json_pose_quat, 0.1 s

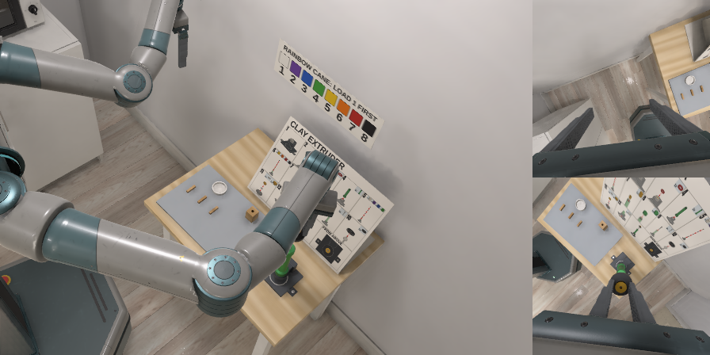R 678 -425 311, 0 0 -100, 77 -64 0, 33. L 675 307 310, 0 0 -100, 0 -100 0, 128. Base. Camera 146 -857 1434, 39 44 -81, 85 -51 13
{"right": {"position": [0.678, -0.425, 0.311], "rotation": [0.001, -0.906, -0.424, 0.001], "gripper": 0.033}, "left": {"position": [0.675, 0.307, 0.310], "rotation": [0.001, -1.000, 0.000, 0.001], "gripper": 0.128}, "base": [0.000, 0.000, 0.000]}

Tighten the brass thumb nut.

{"right": {"position": [0.677, -0.425, 0.311], "rotation": [0.002, -0.885, -0.465, 0.001], "gripper": 0.039}, "left": {"position": [0.675, 0.308, 0.310], "rotation": [0.000, -1.000, 0.000, 0.001]}}
